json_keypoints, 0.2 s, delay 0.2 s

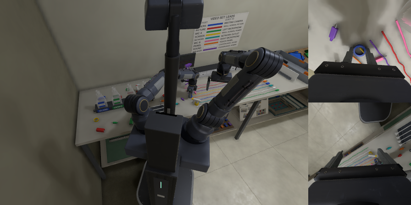R 332 -252 318, 0 0 -100, 0 100 0, 110. L 600 -99 14, 0 0 -100, 97 -25 0, 37. Base. Camera -536 -69 970, 70 20 -69, 24 -97 -3
{"right": {"points": [332.2, -252.3, 438.4, 332.2, -317.3, 318.5, 332.2, -187.3, 318.4]}, "left": {"points": [600.0, -98.7, 134.1, 627.6, -105.9, 14.1, 572.3, -91.4, 14.1]}, "base": [0.0, 0.0, 0.000]}

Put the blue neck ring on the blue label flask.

{"right": {"points": [332.1, -252.2, 438.5, 332.1, -317.2, 318.5, 332.2, -187.2, 318.5]}, "left": {"points": [598.5, -95.5, 175.2, 621.8, -100.7, 55.2, 574.9, -90.2, 55.3]}}
